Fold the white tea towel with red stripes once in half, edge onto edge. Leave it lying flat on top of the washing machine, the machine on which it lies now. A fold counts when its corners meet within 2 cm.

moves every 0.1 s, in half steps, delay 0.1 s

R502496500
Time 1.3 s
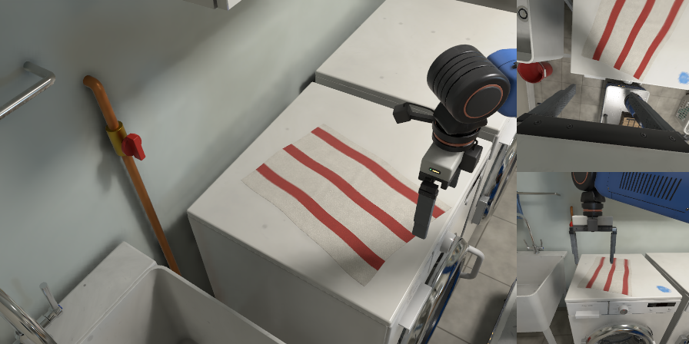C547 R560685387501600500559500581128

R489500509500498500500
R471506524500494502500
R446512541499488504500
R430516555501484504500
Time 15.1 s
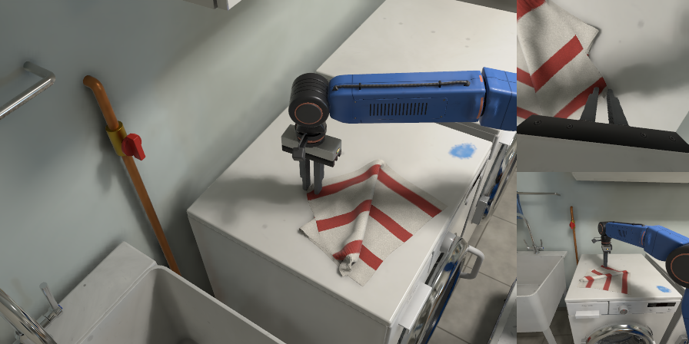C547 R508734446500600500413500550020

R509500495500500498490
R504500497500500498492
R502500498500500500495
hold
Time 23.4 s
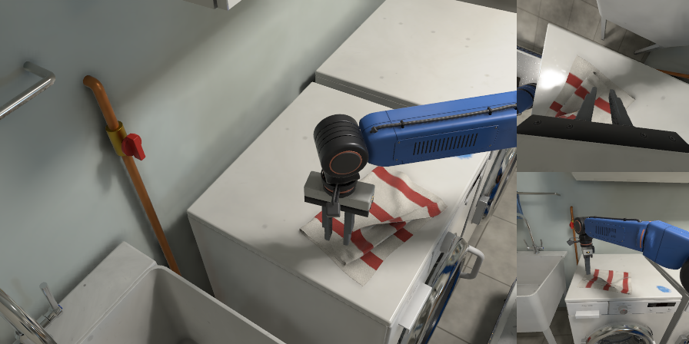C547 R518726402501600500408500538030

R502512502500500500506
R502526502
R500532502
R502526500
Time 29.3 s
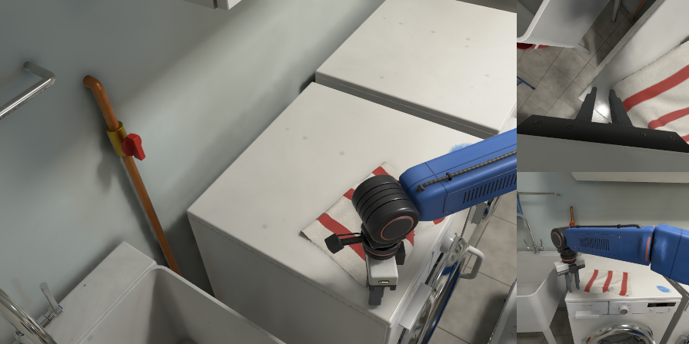C547 R533733371501600501504499600029

R513456510498490502500
R525440524498478502500
R552434549500466500500
R575440572500462500492
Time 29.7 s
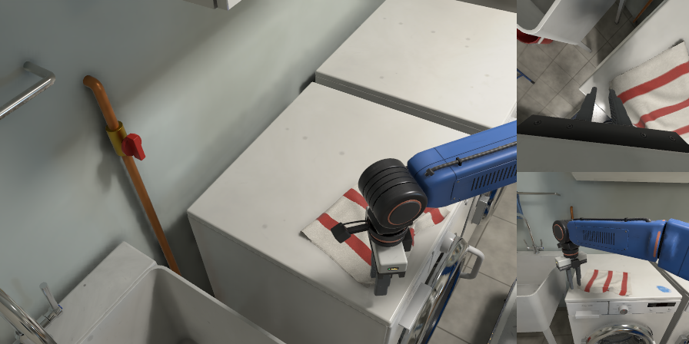C547 R536725374500600500494500600029

R591454587500460500500
R595468591502460500500
R597482593502460500500
R599490594502460500500
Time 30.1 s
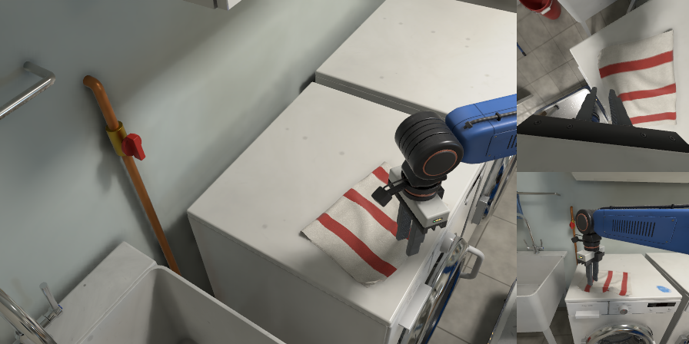C547 R554717391500600500466500594025

R598500596502460498500
R595510593502460498500
R586522584502460498500
R575532571502460498500
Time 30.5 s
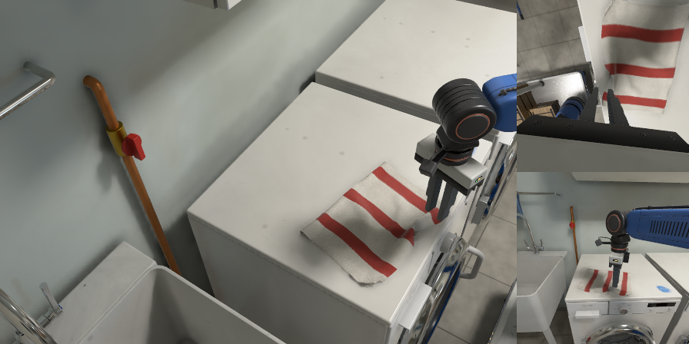C547 R576719413500600499438501578021

R552538547502466498500
R529536526502476500500
R511524510502488500500
hold
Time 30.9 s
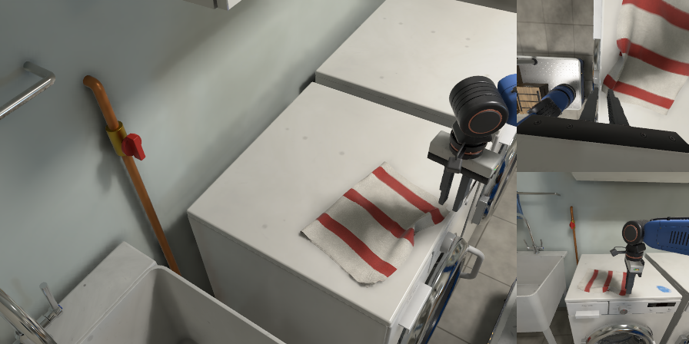C547 R583726420500600500425500566021

hold
hold
hold
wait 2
R499496496
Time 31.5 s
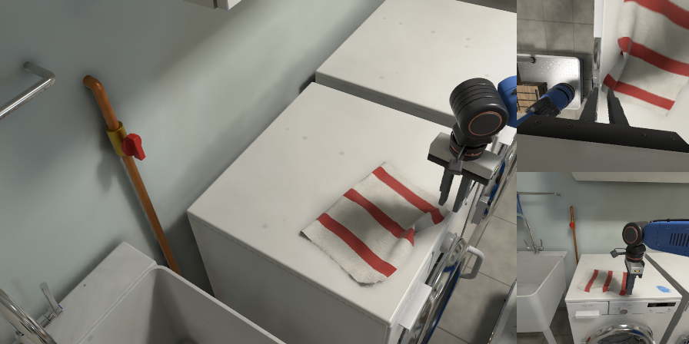C547 R583726420500600500424500565021

hold
hold
hold
R507514495500508500494
R511528491500516500500
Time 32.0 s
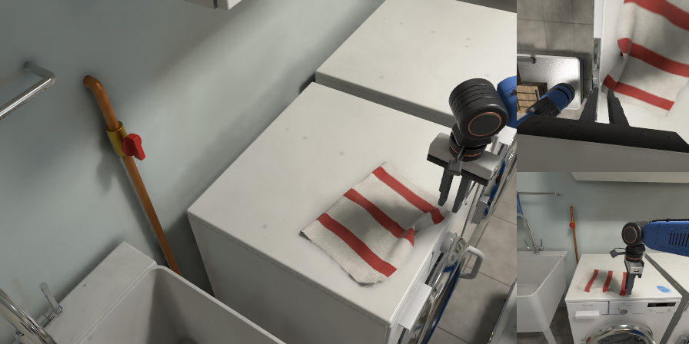C547 R582726420500600500424500565021

R509532493500514500500
R503524496
R500516498
R500508498
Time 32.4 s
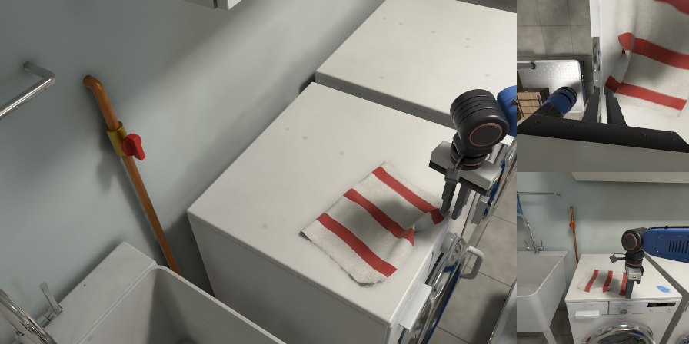C547 R584732419501600500430500571015

hold
R500498498500500500484
R500498500
R497498504
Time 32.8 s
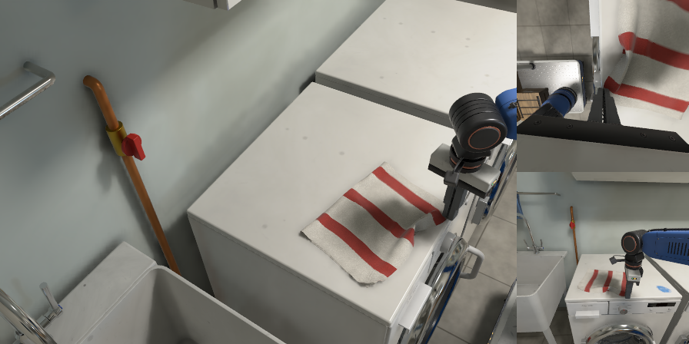C547 R584734419501600500430500571002

R497496504
R498498502
hold
R500498500
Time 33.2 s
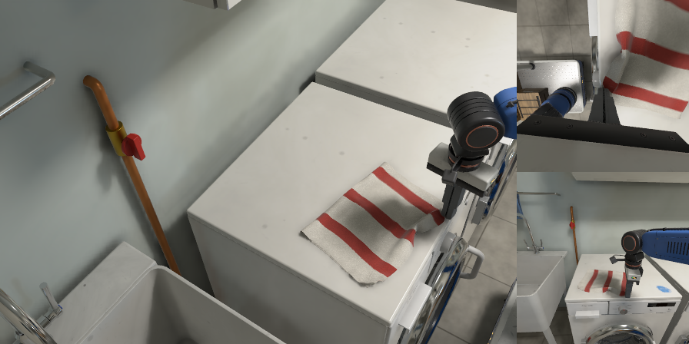C547 R583734419501600500430501571002

hold
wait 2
R506488503500498500500
R511480508500496500500
R518480515500494500500
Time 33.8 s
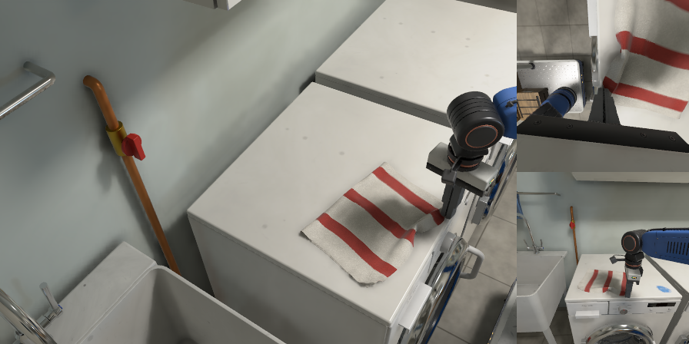C547 R583733420501600500430501571002

R520490519502494500500
R514502516502494500500
R503510508
R497508504500498500500
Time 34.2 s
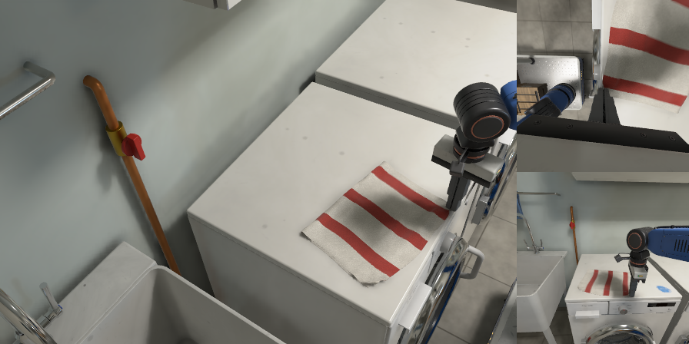C547 R586732423500600500427500568002

R498500500500498500500
hold
R502496498
hold
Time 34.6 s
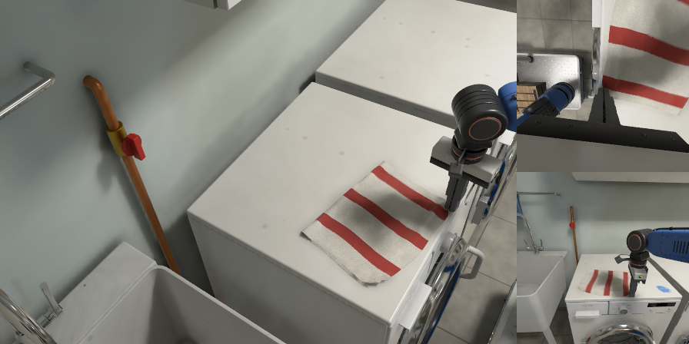C547 R586733424501600500426500567002

hold
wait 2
R502498500
hold
hold
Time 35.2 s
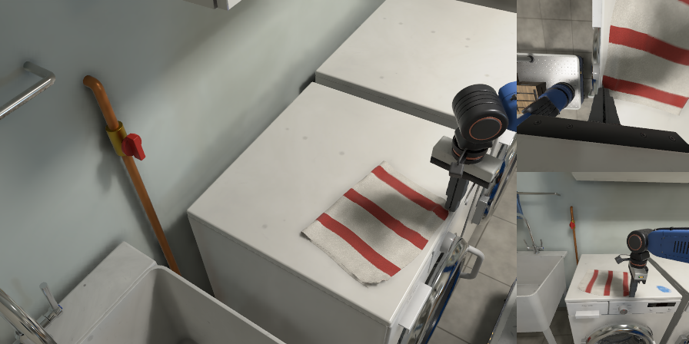C547 R586733424501600500426500567002

R500496498
R500496500
R498496502
R497498504500500500514
hold
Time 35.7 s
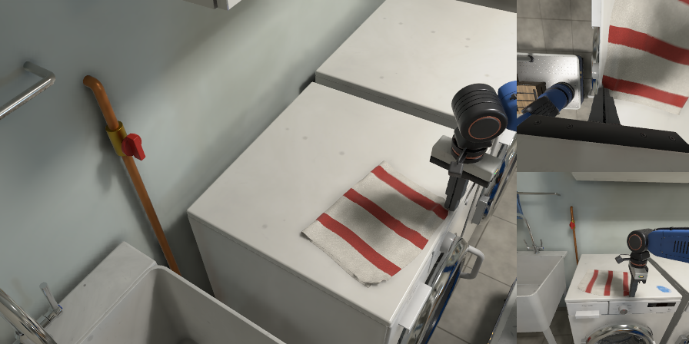C547 R586733425501600500426501567002

hold
hold
R495482493500506500500
R488456486500516500500
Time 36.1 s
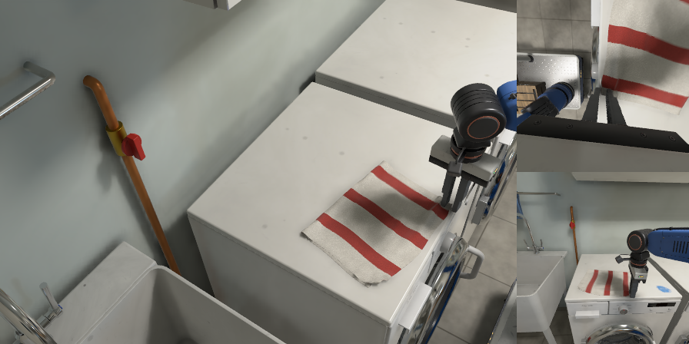C547 R586733425501600500426501567016

R468438468500528500500
R443436444500534500500
R421446423500538500514
R411460414500538500500
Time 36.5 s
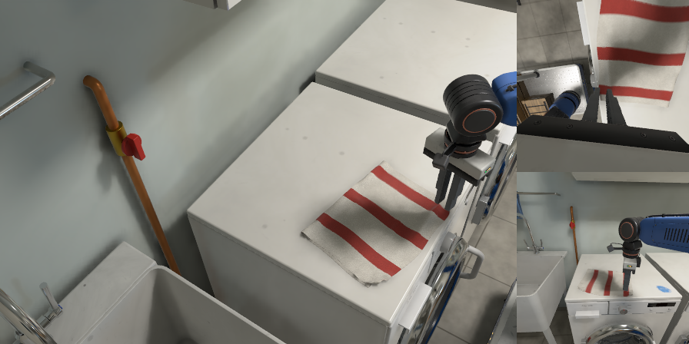C547 R577722417501600500441500581016

R405472409500540500500
R405484409498540500500
R405494409498540502500
R405504409498538502500
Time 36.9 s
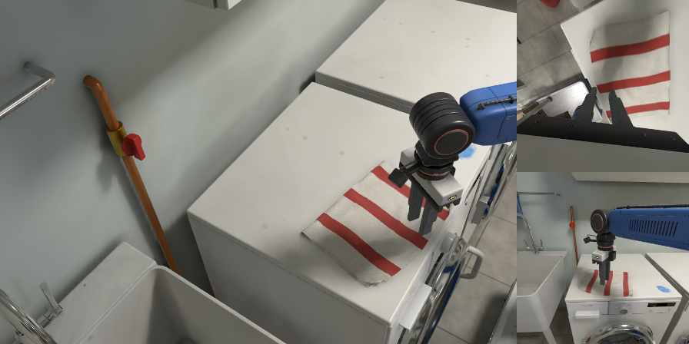C547 R558717399501600501466500594030

R409516413500538500500
R419526423500538500500
R439532442498536502500
R463534463498530502500
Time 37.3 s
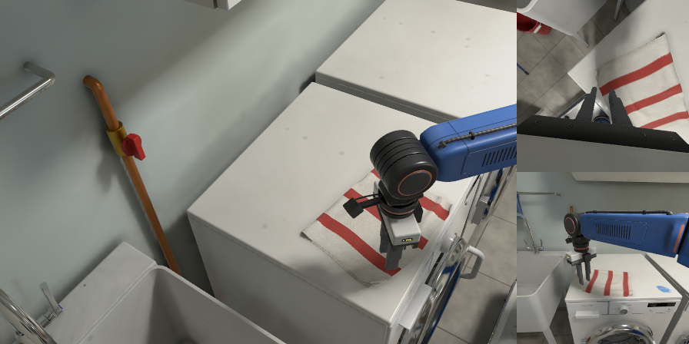C547 R540721382501600501493499600030

R482528482498518502500
R495512493500508502500
R502500500
hold
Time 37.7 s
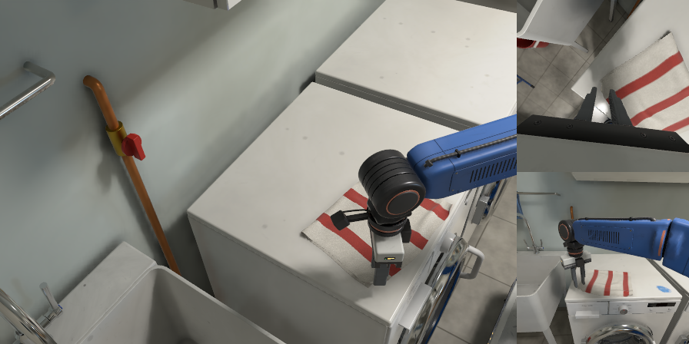C547 R536726378501600501505499600030

hold
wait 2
R504496503
hold
R502496502
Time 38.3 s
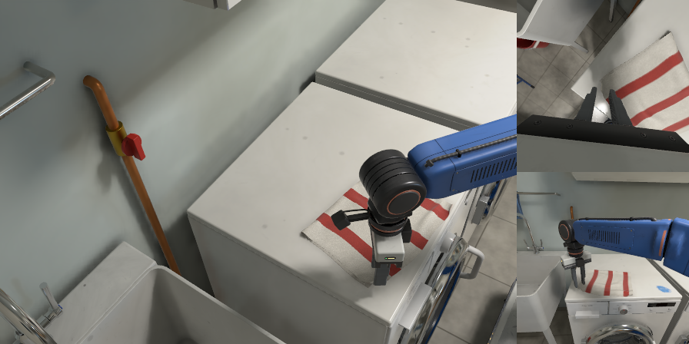C547 R536726378501600500505499600030

hold
hold
R502512498500500500490
R501528496
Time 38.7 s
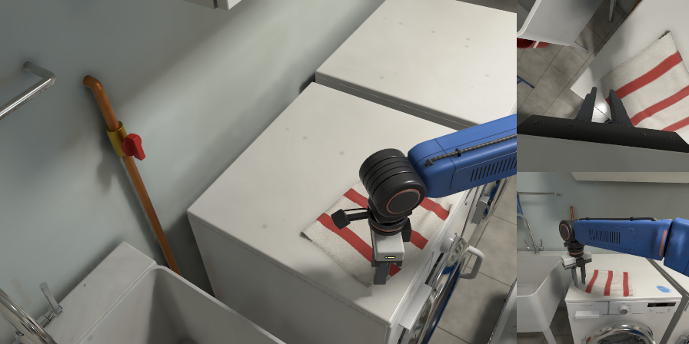C547 R536726379501600500505500600030

R500530498
R502522498
R502512500
R502506500
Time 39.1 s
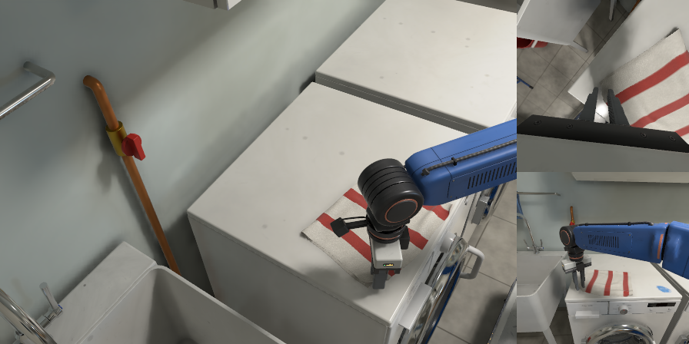C547 R536732378501600500505499600020

hold
hold
R502496500500500500480
hold
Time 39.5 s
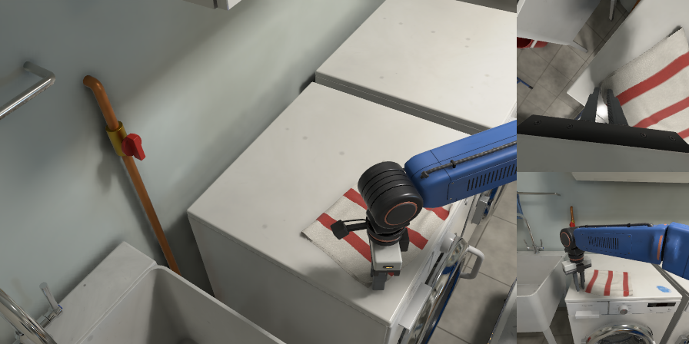C547 R536734378501600500505500600020

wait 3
R502496498
hold
R502496498
hold
hold
R497492496
R491490493
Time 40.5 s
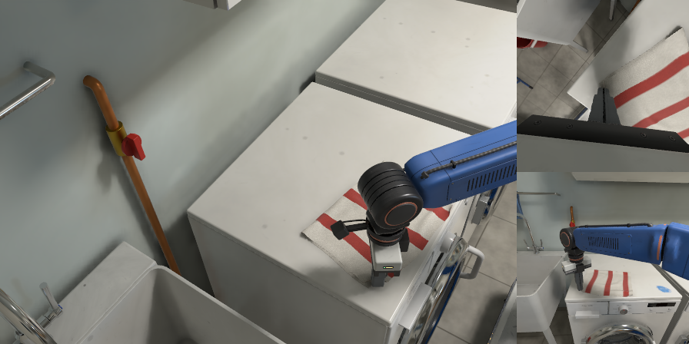C547 R536733378501600500505499600002

R491494495
R494500497
R498500498
hold
